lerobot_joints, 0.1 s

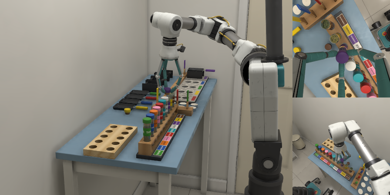R joints 125 61 -99 117 -77 101 119, 429 -244 1017, 6 -10 -99, -44 89 -12, 24, tips 0 -16 197, 17 11 199, -16 10 199. Torso joints 272. Base. Camera 96 1334 1467, 25 -92 -29, -97 -26 0
{"j1.pos": 124.5, "j2.pos": 60.6, "j3.pos": -99.3, "j4.pos": 117.0, "j5.pos": -77.0, "j6.pos": 100.6, "j7.pos": 119.3, "grip.pos": 14, "thumb_x.pos": 0.0, "thumb_y.pos": -16.3, "thumb_z.pos": 197.1, "index_x.pos": 16.8, "index_y.pos": 10.9, "index_z.pos": 198.7, "middle_x.pos": -15.9, "middle_y.pos": 10.1, "middle_z.pos": 198.6, "t1.pos": 271.9, "forward.pos": 0.0, "left.pos": 0.0, "turn_left.pos": 0.0}

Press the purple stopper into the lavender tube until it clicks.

{"j1.pos": 124.2, "j2.pos": 60.4, "j3.pos": -99.8, "j4.pos": 117.4, "j5.pos": -77.3, "j6.pos": 100.5, "j7.pos": 119.8, "grip.pos": 29, "thumb_x.pos": 0.0, "thumb_y.pos": 19.2, "thumb_z.pos": 181.2, "index_x.pos": -32.6, "index_y.pos": -19.7, "index_z.pos": 168.6, "middle_x.pos": 33.2, "middle_y.pos": -17.8, "middle_z.pos": 168.7, "t1.pos": 271.9, "forward.pos": 0.0, "left.pos": 0.0, "turn_left.pos": 0.0}
